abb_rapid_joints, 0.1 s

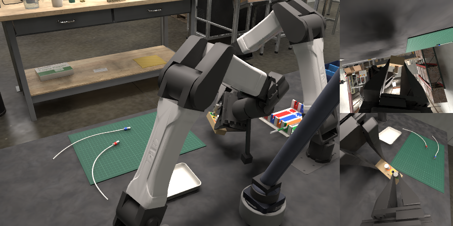R joints 2 24 109 66 34 44, 324 -135 94, -21 82 -53, 84 43 34, 11. L joints 79 29 93 36 143 38, 259 -97 57, 82 -7 -56, 32 88 36, 31. Camera -334 463 581, 73 -46 -51, -54 -84 -1
T_ROB_R: MoveAbsJ [1.6,23.7,109.2,66.3,34.4,43.6], vmax, fine, tool0;
T_ROB_R: g_MoveTo 10.6;
T_ROB_L: MoveAbsJ [78.9,28.8,93.1,36.3,142.7,37.5], vmax, fine, tool0;
T_ROB_L: g_MoveTo 31.3;

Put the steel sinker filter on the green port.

T_ROB_R: MoveAbsJ [1.7,23.7,109.3,66.1,34.2,43.8], vmax, fine, tool0;
T_ROB_R: g_MoveTo 0.6;
T_ROB_L: g_MoveTo 21.3;
